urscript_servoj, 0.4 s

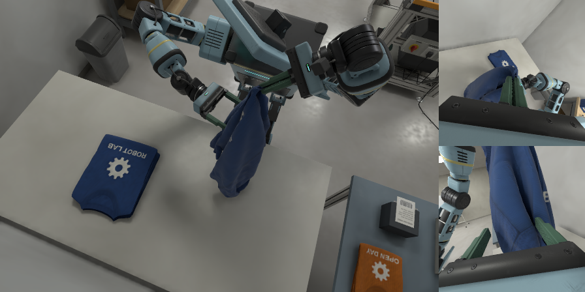R joints -12 134 55 113 52 22 -112, 501 -36 439, 25 97 -1, 97 -25 0, 94. L joints 163 14 -65 43 -63 89 14, 531 43 656, 35 -74 -57, -71 -61 36, 3. Torso joints 364. Base. Camera 945 63 1159, -41 -12 -91, -37 93 4
servoj([-0.2027, 2.3447, 0.9685, 1.9739, 0.8989, 0.3790, -1.9580]) # right
rq_move(37) # right
servoj([2.8376, 0.2363, -1.1265, 0.7473, -1.1028, 1.5537, 0.2358]) # left
rq_move(248) # left
set_torso([0.364])
set_base([0.000, 0.000, 0.0000])

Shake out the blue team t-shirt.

servoj([-0.2457, 2.3775, 1.0196, 1.9582, 0.9282, 0.3425, -1.9877]) # right
servoj([2.8369, 0.2379, -1.1259, 0.7495, -1.1028, 1.5515, 0.2367]) # left
rq_move(243) # left
set_base([0.000, 0.000, 0.0001])
